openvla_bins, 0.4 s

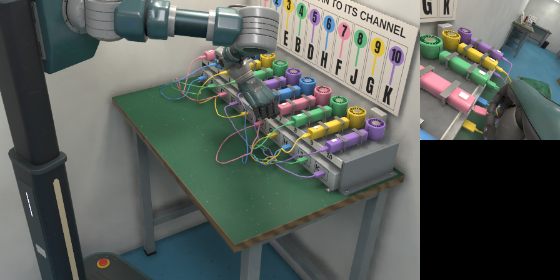R 177 -68 1524, 25 75 61, 56 40 -73, 0, tips 17 40 106, 19 53 108, 7 44 66, -10 41 59, -22 41 53. Base. Camera 892, 0 -83 -55

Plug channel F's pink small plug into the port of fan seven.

128 127 128 129 133 132 1 128 130 127 129 126 126 128 128 127 128 129 127 128 128 128 128 128 128
